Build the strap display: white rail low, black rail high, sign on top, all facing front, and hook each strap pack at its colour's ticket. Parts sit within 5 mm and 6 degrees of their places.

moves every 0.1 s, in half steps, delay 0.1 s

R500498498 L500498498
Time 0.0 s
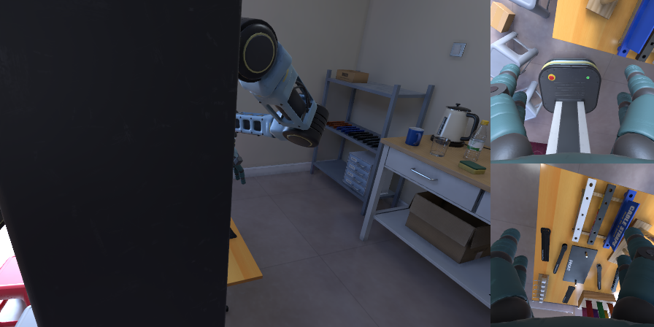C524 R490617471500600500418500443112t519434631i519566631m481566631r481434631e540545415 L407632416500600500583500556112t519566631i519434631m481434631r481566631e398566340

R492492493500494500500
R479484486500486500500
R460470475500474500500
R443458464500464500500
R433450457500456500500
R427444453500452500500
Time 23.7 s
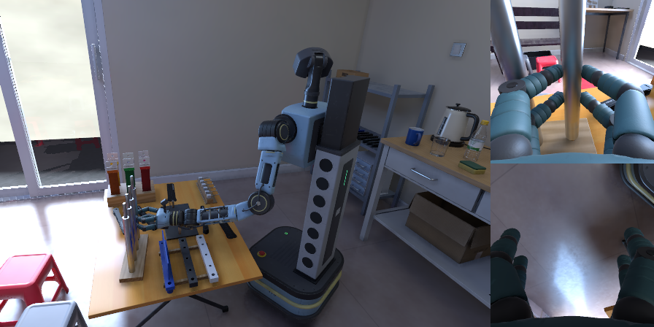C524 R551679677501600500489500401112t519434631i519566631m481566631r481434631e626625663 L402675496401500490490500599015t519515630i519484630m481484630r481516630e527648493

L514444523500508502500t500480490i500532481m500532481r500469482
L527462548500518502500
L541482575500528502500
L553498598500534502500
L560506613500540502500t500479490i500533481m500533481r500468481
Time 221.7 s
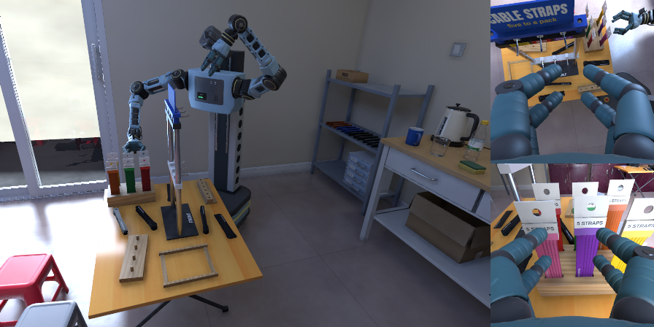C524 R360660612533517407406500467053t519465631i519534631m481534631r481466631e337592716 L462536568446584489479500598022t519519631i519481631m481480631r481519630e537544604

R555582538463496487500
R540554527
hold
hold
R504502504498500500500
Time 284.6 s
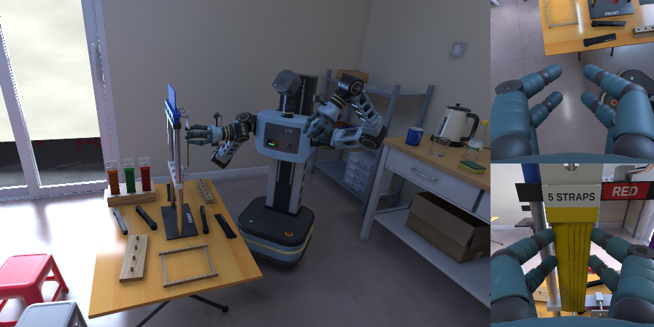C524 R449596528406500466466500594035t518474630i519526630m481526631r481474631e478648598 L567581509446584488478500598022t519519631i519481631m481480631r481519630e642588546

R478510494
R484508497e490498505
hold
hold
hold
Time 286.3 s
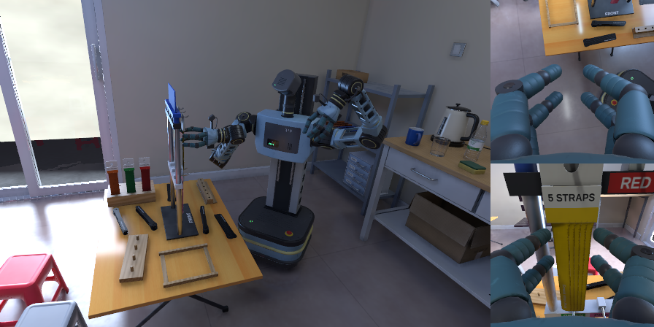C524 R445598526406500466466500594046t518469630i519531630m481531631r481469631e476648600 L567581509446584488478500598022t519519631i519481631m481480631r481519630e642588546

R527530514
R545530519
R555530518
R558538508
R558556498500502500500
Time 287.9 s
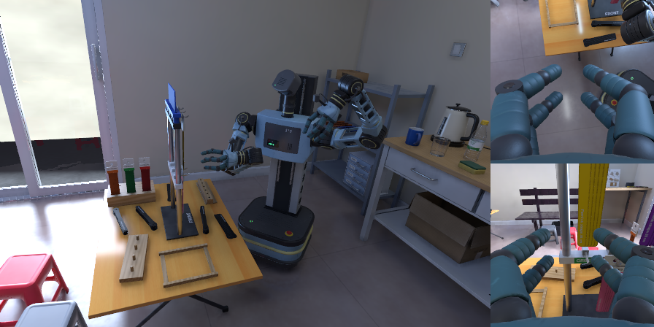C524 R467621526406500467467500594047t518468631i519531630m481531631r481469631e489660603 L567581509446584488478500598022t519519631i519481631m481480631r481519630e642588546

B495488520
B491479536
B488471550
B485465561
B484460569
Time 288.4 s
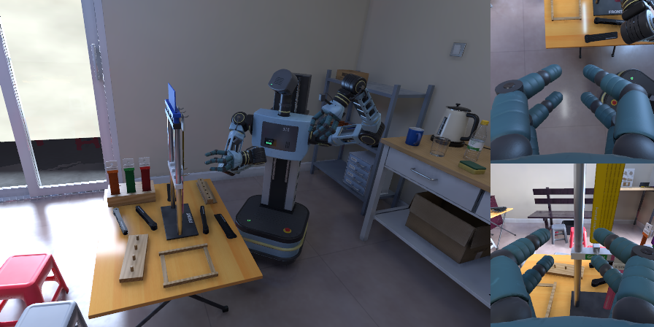C524 R473621522410500456456500590047t518468631i519531630m481531631r481469631e487660602 L575581517448584482468500595022t519519631i519481631m481480631r481519630e645588559

B483456574
B483455577
B483456576
B484458571
B485463563
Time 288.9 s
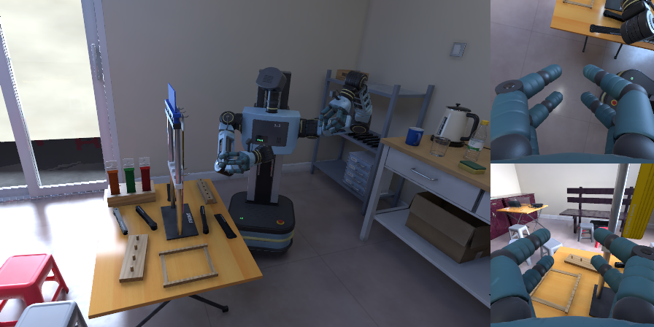C524 R491621518425500434434500575047t518468631i519531630m481531631r481469631e483660599 L590581540455584469444500583022t519519631i519481631m481480631r481519630e647588598

B487470553
B490477540
B494485525
hold
hold
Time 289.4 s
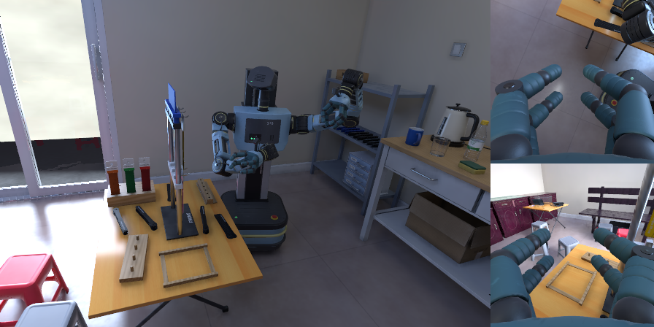C524 R500621518435500424424500565047t518468631i519531630m481531631r481469631e481660596 L596581554460584463432500573022t519519631i519481631m481480631r481519630e642588624

hold
hold
hold
hold
hold
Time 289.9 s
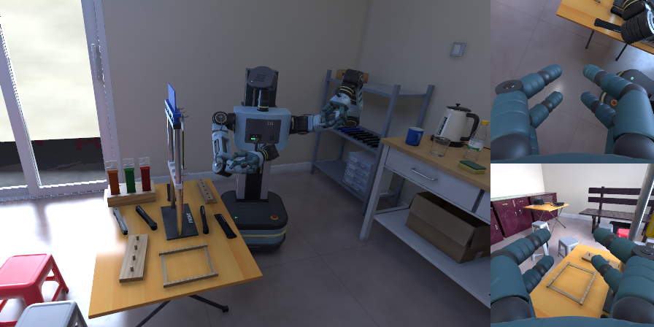C524 R500621518435500424424500565047t518468631i519531630m481531631r481469631e481660596 L596581554460584463432500573022t519519631i519481631m481480631r481519630e642588623

R484510505502492498500t500497500i500503500m500503500r500497500
R467520508502482496500
R445536514504468494500
R431544517507460492500
R420552522507454492500
R416556526509450493500e357542586
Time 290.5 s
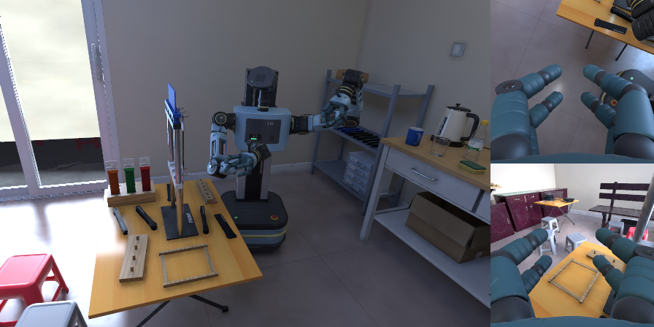C524 R493627519448504414414501552052t518466631i519534630m481534631r481466631e467668604 L596581554459584463432500574022t519519631i519481631m481480631r481519630e642588623

R414560530508450495500e344526599
R413562534508448495500
R413566542506448496500
R414570548506448496500
R417572558504450498500e350442663
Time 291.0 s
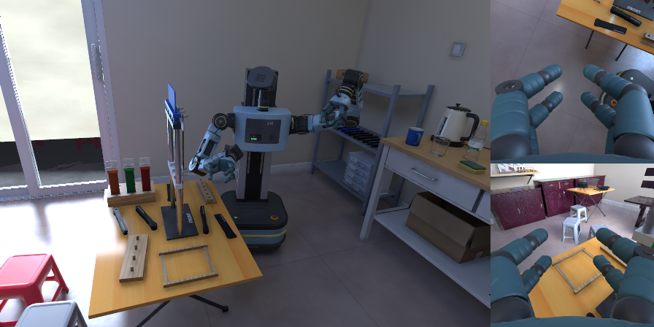C524 R477639524480511403402502520052t518466631i519534630m481534631r481466631e436670627 L596581554460584463432500574022t519519631i519481631m481480631r481519630e642588623

R425574567502454498500e395446679
R430576579498458500500e440452690
R431578589496464500500
R428580599492468499500
R426580607490474499500
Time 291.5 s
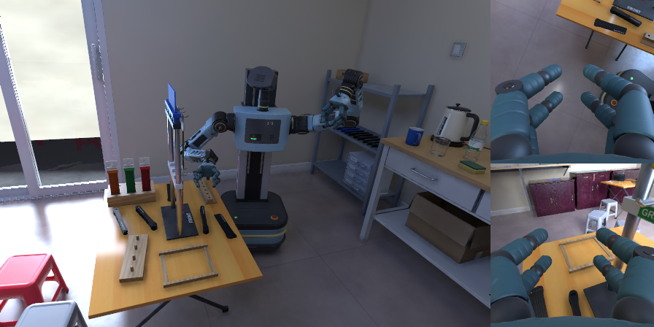C524 R464654538509511401400504491052t518466631i519534630m481534631r481466631e422660662 L596581554460584463432500574022t519519631i519481631m481480631r481519630e642588623

R423578615488478501500
R421574618488482501500
R417568620488486501500
R413562620488488499500e573464604
R407554619488490499500e570470583
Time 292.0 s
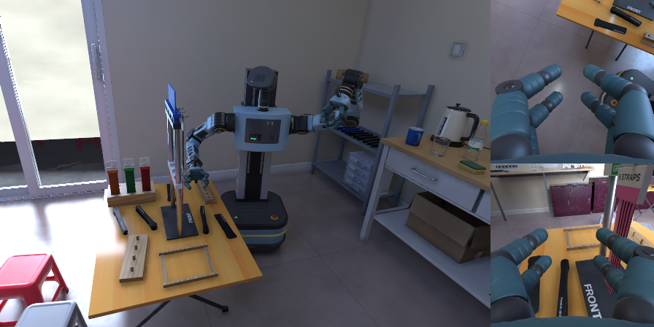C524 R450667559524503403403503476052t518466631i519534630m481534631r481466631e432651689 L596581554460584463432500574022t519519631i519481631m481480631r481519630e642588623

R401550617490492499500e559474565
R395544613492494499500e543476547
R390538608492494499500e526480530
R382530600492494499500
R377524593492494499500
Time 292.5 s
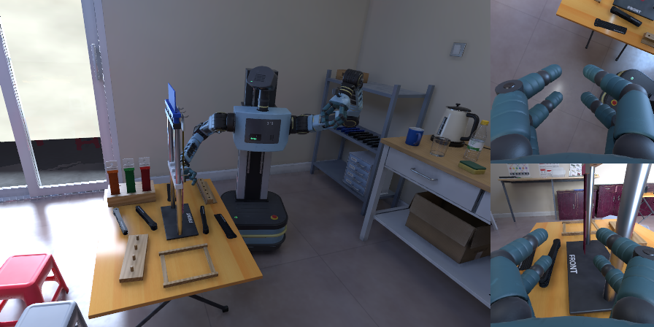C524 R433674578529498404404502471052t518466631i519534630m481534631r481466631e439646698 L596581554460584463432500574022t519519631i519481631m481480631r481519630e642588623

R368516580494496500500e489508489
R361508568496496500500e476512476
R356500553e460512465
R351494539500498500500e441502452
R350488525502498502500e428496441
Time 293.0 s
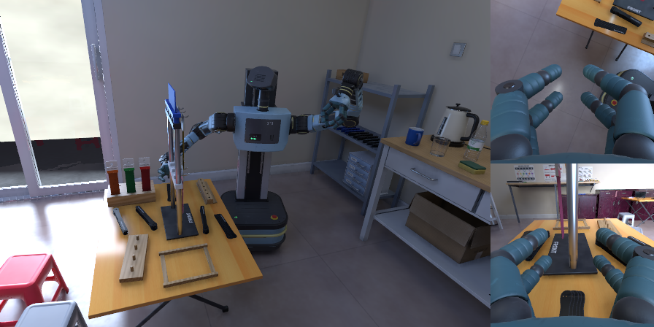C524 R406676594534494406406501466052t518466631i519534630m481534631r481466631e433645694 L596581554460584463432500574022t519519631i519481631m481480631r481519630e642588623

R351482513504498502500e421494428
R365480504504498502500
R388482500
R426488499
R458496499
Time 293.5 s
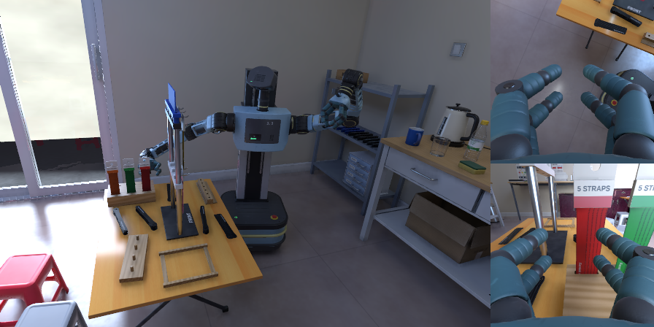C524 R380673597537496407407500463052t518466631i519534630m481534631r481466631e420643682 L596581554460584463432500574022t519519631i519481631m481480631r481519630e642588623

hold
hold
R498502502502502500500
hold
hold
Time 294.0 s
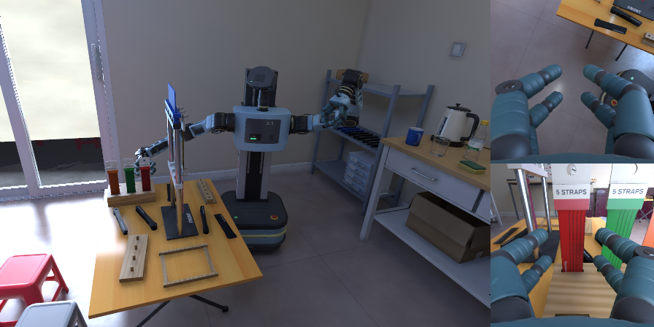C524 R377672596536497407407500464052t518466631i519534630m481534631r481466631e419643680 L596581554460584463432500573022t519519631i519481631m481480631r481519630e642588623

R507500486
R514498469
R521496453502502502500
R524494448
R524496446
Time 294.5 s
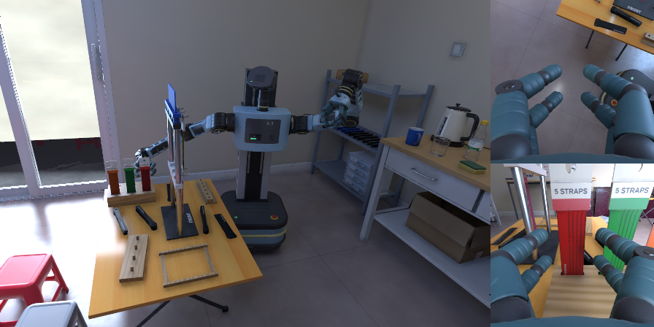C524 R379672592536498407407500464052t518466631i519534630m481534631r481466631e419643680 L596581554460584463432500573022t519519631i519481631m481480631r481519630e642588623

R522496449
R515498463
R510498479
hold
hold
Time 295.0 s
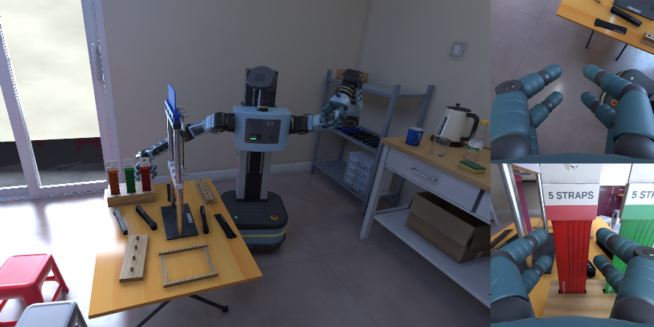C524 R382672584535498406406500465052t518466631i519534630m481534631r481466631e418644679 L596581554460584463432500574022t519519631i519481631m481480631r481519630e642588623

hold
hold
Rt500506500i500494500m500494500r500506500
Rt500502500i500496500m500496500r500504500
Rt500511498i500484497m500484497r500516497
Rt500505500i500496500m500495500r500505500
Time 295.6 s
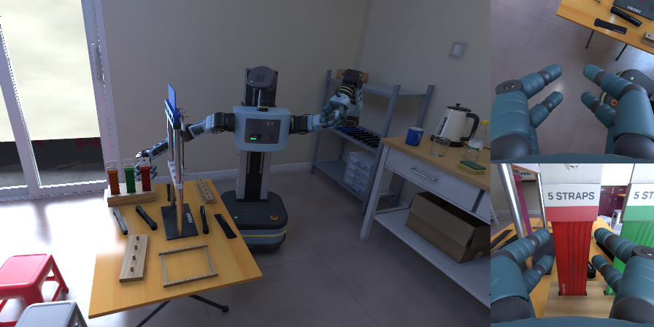C524 R382672584535498406406500465045t518469631i519530631m481531631r481470631e418644679 L596581554460584463432500573022t519519631i519481631m481480631r481519630e642588623

Rt500505501i500497501m500496501r500500501
Rt500506499i500490498m500489498r500511498
Rt500516495i500474491m500474491r500527491
Rt500525490i500462482m500462482r500539482
R500494502
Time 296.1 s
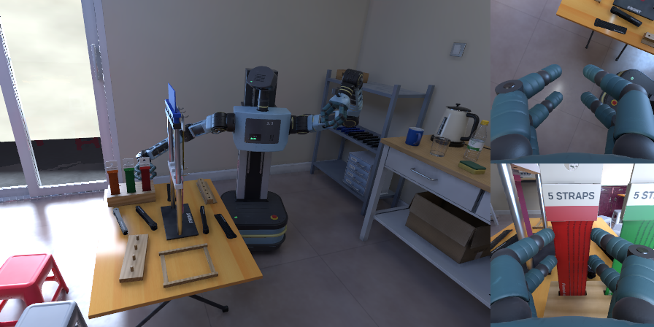C524 R382672584535498406406500465037t518473631i519526630m481526631r481473631e418644679 L596581554460584463432500573022t519519631i519481631m481480631r481519630e642588623

R500478502t500523491
R500456502r500536483
R502434502
R502420502
R504418502498502500500e510482527
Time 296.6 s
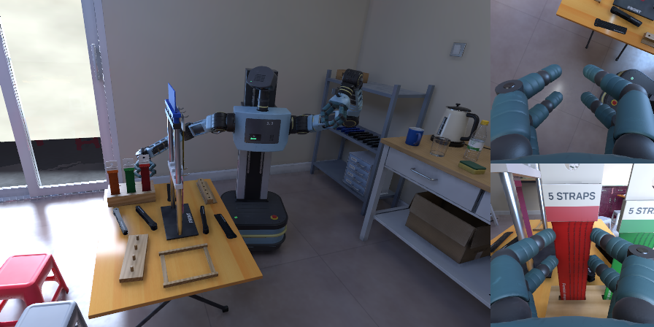C524 R382666584535499406406500465035t518475630i519526630m481526631r481474631e418640682 L596581554460584463432500573022t519519631i519481631m481480631r481519630e642588623

R504426502496506500500e520500528
R508444503492516499500e536518535
R514464501488526499500
R518482497484538499500
R525494494482544501500
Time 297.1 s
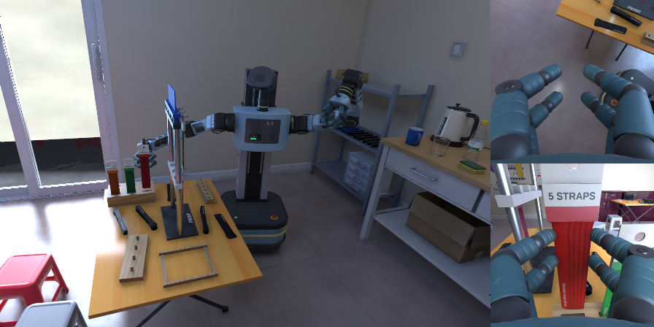C524 R383655584527495404404499473035t518475630i519526630m481526631r481474631e424642688 L596581554460584463432500574022t519519631i519481631m481480631r481519630e642589623

R527498490482548501500
R529498486484550501500
R530494480488552501500
R530488474494552500500
R524482468498552498500
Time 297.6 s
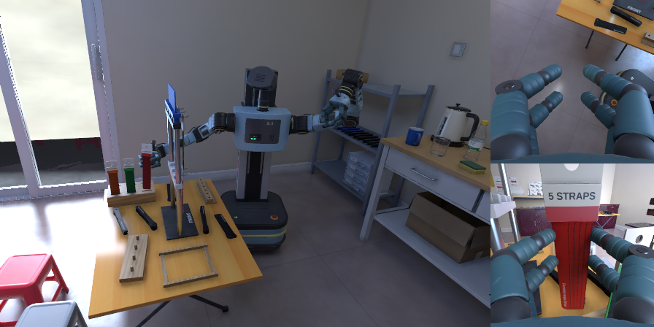C524 R387654581498486401400497502035t518475630i519526630m481526631r481474631e437651693 L596581554460584463432500573022t519519631i519481631m481480631r481519630e642588623

R521480461502552496500
R511478461504552494500
R503478462508552495500
R494480467511552493500e515542463
R490480473511552493500
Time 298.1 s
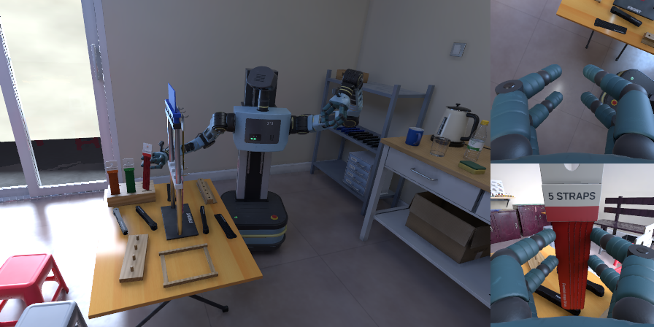C524 R389650573462488408408499539035t518475630i519526630m481526631r481474631e446660690 L596581554460584463432500573022t519519631i519481631m481480631r481519630e642588623

R490482479511552491500
R491484483513550489500
R493484489511544491500
R494486494509538491500
hold
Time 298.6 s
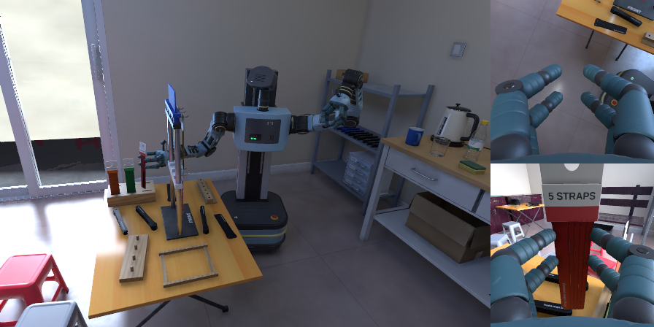C524 R386647570434497425425500566035t518475630i519526630m481526631r481474631e449670679 L596581554460584463432500573022t519519631i519481631m481480631r481519630e642588623

R498492500502514496500
R500496500t500522493m500463482
hold
hold
hold
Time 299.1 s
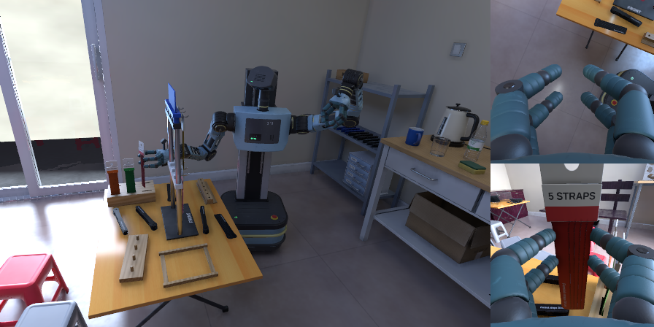C524 R386646569428500431431500572035t518474630i519526630m481526631r481474631e449672675 L596581554460584463432500573022t519519631i519481631m481480631r481519630e642588623

B500500499
B501504492
B503510480
B505517464
B507523450
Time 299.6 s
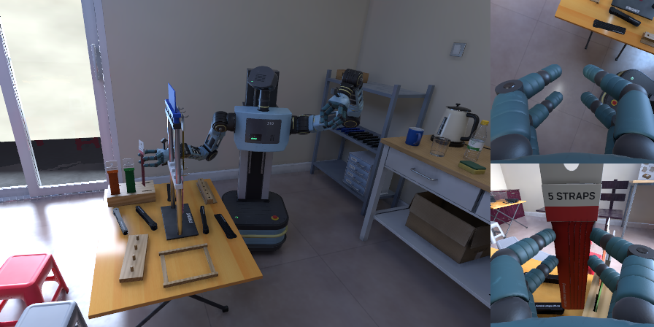C524 R385646574425500434434500575035t518474630i519526630m481526631r481474631e451672677 L594581551458584464435500576022t519519631i519481631m481480631r481519630e642588620

B509528439
B510532431
B511535425
B512536422
B512535424
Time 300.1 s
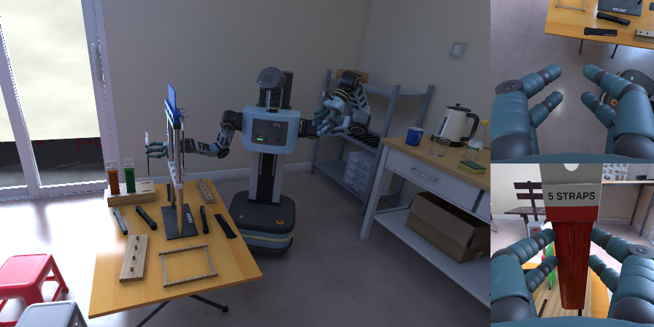C524 R383646610411500455455500589035t518474630i519526630m481526631r481474631e475672692 L578581533450584477457500590022t519519631i519481631m481480631r481519630e643588585

B511532429
B509529438
B507524448
B505518461
B504511476
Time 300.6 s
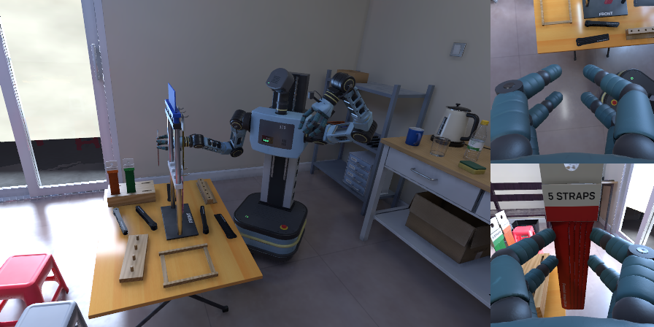C524 R388646638403500475475500597035t518474630i519526630m481526631r481474631e494672699 L563581522447584488477500597022t519519631i519481631m481480631r481519630e637588560

hold
hold
hold
hold
hold
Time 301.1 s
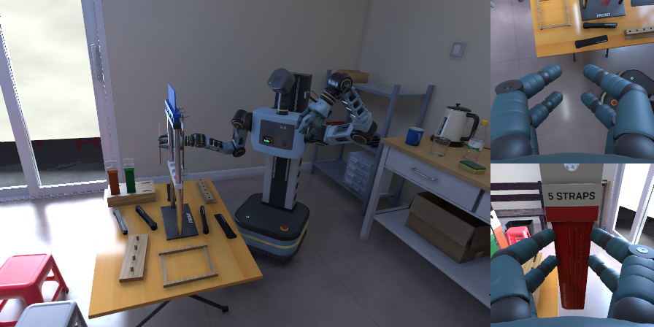C524 R388646640403500476476500597035t518474630i519526630m481526631r481474631e496672699 L562581521447584488478500598022t519519631i519481631m481480631r481519630e636588558

hold
hold
R506486478
R510472453500500498500
R516454419502498496500e437514457
R522442397e416514442
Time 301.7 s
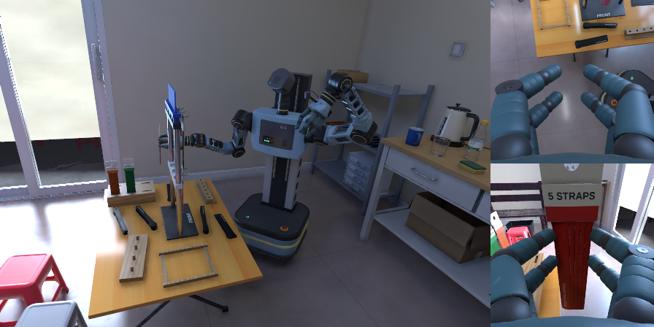C524 R388645637403500477477500597035t518474630i519526630m481526631r481474631e494673698 L562581521447584488478500598022t519519631i519481631m481480631r481519630e636588558

R531432382502496496500e405512425
R537428376502496496500e402510409
R547426377e408504395
R557426380502496496500e416498386
R569428387e428494382
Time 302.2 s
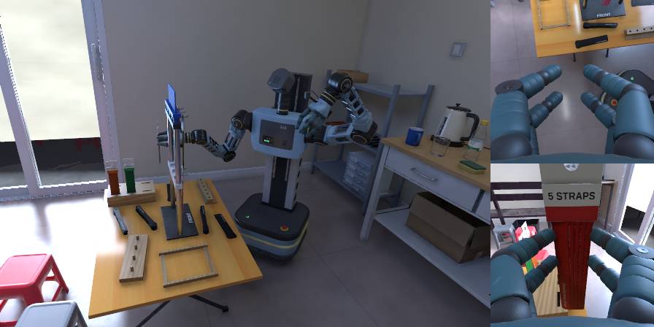C524 R395632613403503475475499597035t518474630i519526630m481526631r481474631e475676679 L561581521447584488478500598022t519519631i519481631m481480631r481519630e636588558

R580428392e443488377
R590430400e457486376
R599432405500496502500e471482376
R607434412e485480377
R613436416500494502500e497476377
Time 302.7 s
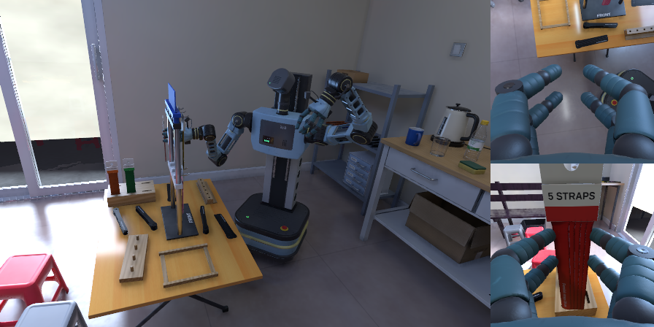C524 R410619593403504474474499597035t518474630i519526630m481526631r481474631e466673655 L562581521447584488478500598022t519519631i519481631m481480631r481519630e636588558

R616436420498494504500e509472380
R618438421498492504500e519468383
R616440420498492504500e529464386
R616442418498490504500e534460388
R611442412498490504500e546458391
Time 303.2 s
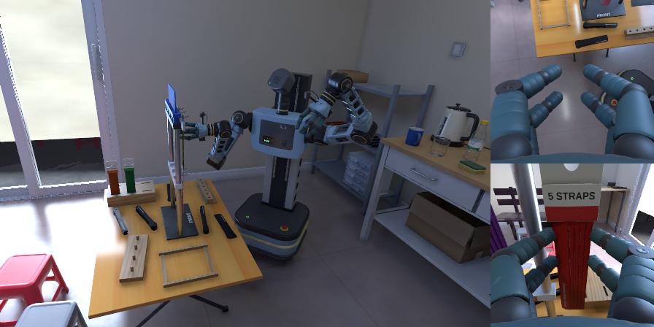C524 R430609579404503472472499596035t518474630i519526630m481526631r481474631e468669637 L562581521447584488478500598022t519519631i519481631m481480631r481519630e636588558

R605444404498490504500e570460395
R586448390498490504500e573454403
R567454383498490502500
R542462387
R523474399498494500500
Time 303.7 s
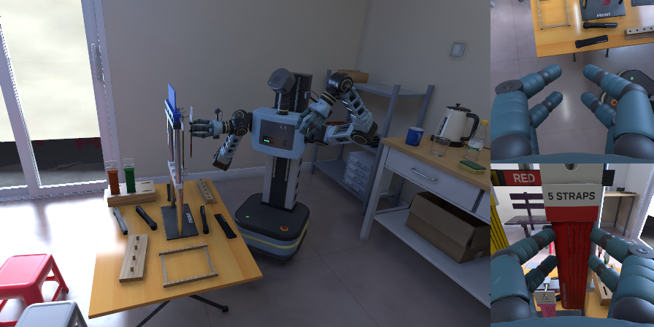C524 R448599559406500467467499594035t518474630i519526630m481526631r481474631e479660617 L562581521447584488478500598022t519519631i519481631m481480631r481519630e636588558

R511484431
R503492462
hold
hold
hold
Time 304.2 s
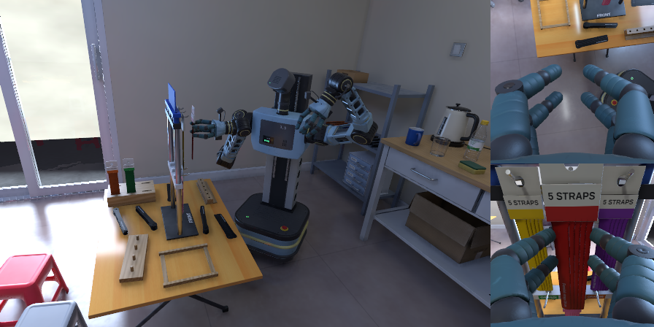C524 R451595546406500465465500594035t518474630i519526630m481526631r481474631e483654610 L562581521446584488478500598022t519519631i519481631m481480631r481519630e637588558

R498500502500498500500
hold
hold
R486500497500502498500
R472500494500502496500
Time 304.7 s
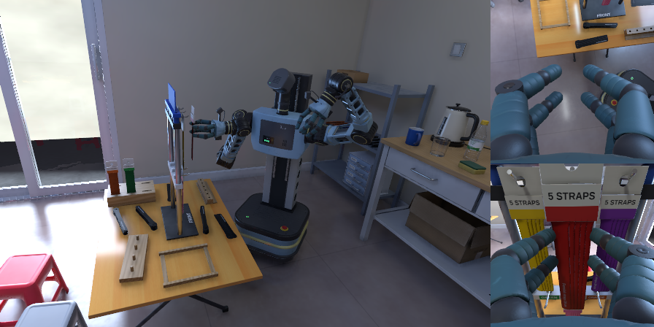C524 R451595546407500464464500593035t518474630i519526630m481526631r481474631e483654610 L562581521446584488478500598022t519519631i519481631m481480631r481519630e637588558

R465500491
R465500491500502496500
R469504492
R473508492
R473510492
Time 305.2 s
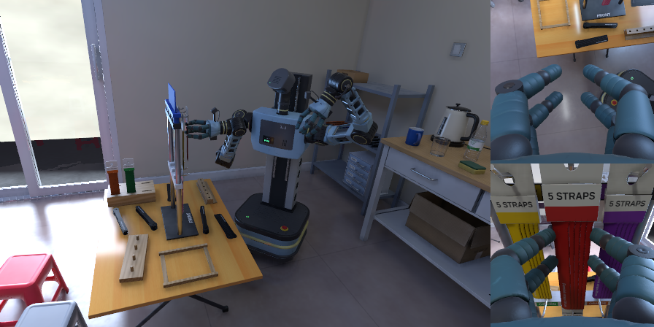C524 R445596544406502466466500594035t518474630i519526630m481526631r481474631e482653610 L562581521446584488478500598022t519519631i519481631m481480631r481519630e637588558

R473510492
R475510492
R478510494
R484508497
hold
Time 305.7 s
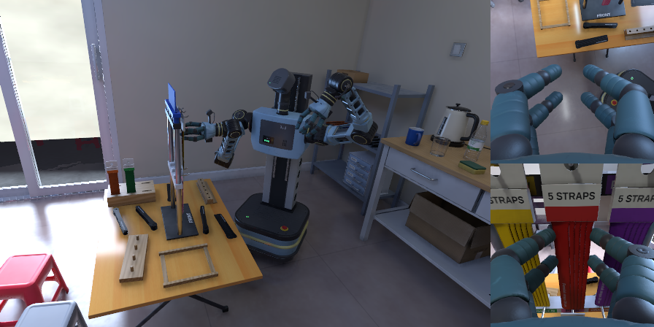C524 R440598542406502466466500594035t518474630i519526630m481526631r481474631e480653611 L562581521446584488478500598022t519519631i519481631m481480631r481519630e637588558

hold
hold
hold
Rt500521493m500463481r500537482
Rt500511497i500480493m500480493r500520493
Rt500501500i500501500m500500501r500501500
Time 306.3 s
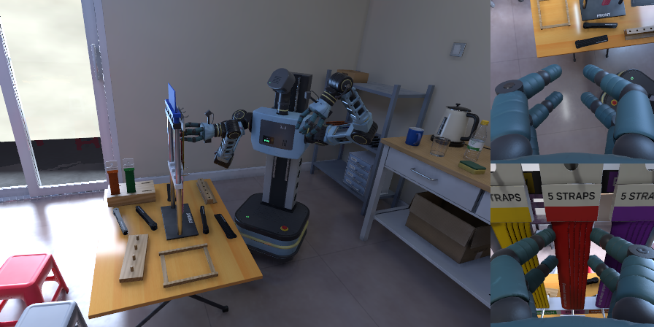C524 R440598542406502466466500594035t518474630i519526630m481526631r481474631e480653611 L562581521446584488478500598022t519519631i519481631m481480631r481519630e637588558

Rt500498500i500502500m500502500r500498500
Rt500496500i500504500m500504500r500496500
hold
hold
Rt500499500m500502500r500498500
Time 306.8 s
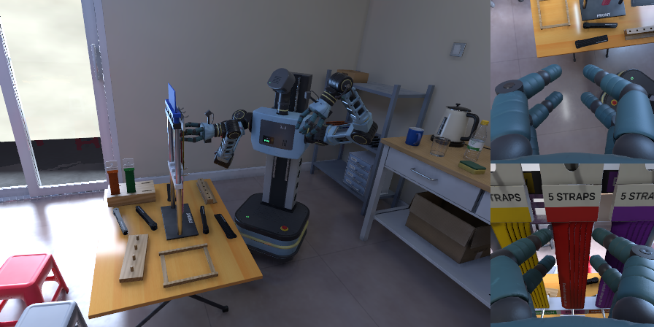C524 R440598542406502466466500594045t518470630i519530630m481531631r481469631e480653611 L562581521446584488478500598022t519519631i519481631m481480631r481519630e637588558

Rt500499500i500501500
R504506504
R512520507r500499500
R525528514t500499500
R541528519i500501500e509524515
R548522532
R549518544500500502500
